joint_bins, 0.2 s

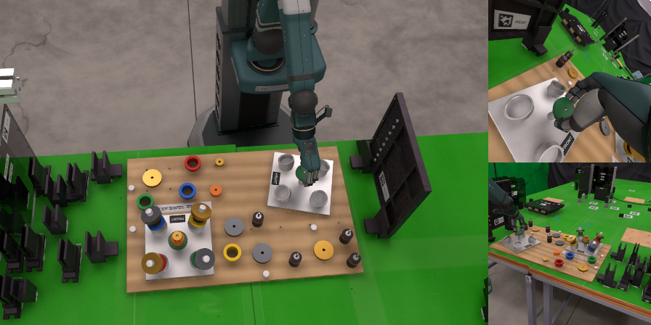R joints 1 3 127 13 -1, 522 4 98, 0 -1 -100, 100 -1 0, 46, tips 15 15 125, 21 76 126, 4 76 125. Torso joints 486. Base. Camera 1157 -405 1448, -46 15 -88, 22 97 6

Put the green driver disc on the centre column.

128 132 131 121 128 83 128 128 128 128 128 128 128 128 128 128 128 128 128
